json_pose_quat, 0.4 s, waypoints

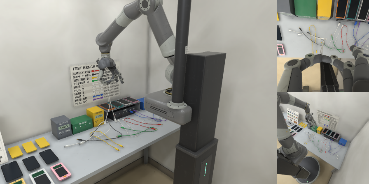R 511 150 388, 0 -7 -100, 2 -100 7, 0, tips 0 -13 159, 30 94 176, 0 5 159, -30 95 176. Base. Camera -559 854 721, 71 -64 -30, -67 -74 1
{"arm": {"position": [0.511, 0.150, 0.388], "rotation": [0.037, 0.999, 0.012, 0.001], "gripper": 0.000, "thumb": [0.000, -0.013, 0.159], "index": [0.030, 0.094, 0.176], "middle": [0.000, 0.005, 0.159], "ring": [-0.030, 0.095, 0.176]}, "base": [0.000, 0.000, 0.000]}

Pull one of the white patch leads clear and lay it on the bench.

{"arm": {"position": [0.515, 0.170, 0.383], "rotation": [0.037, 0.971, 0.235, 0.008], "thumb": [0.000, 0.002, 0.149], "index": [0.030, 0.095, 0.177], "middle": [0.000, -0.015, 0.146], "ring": [-0.030, 0.094, 0.176]}}
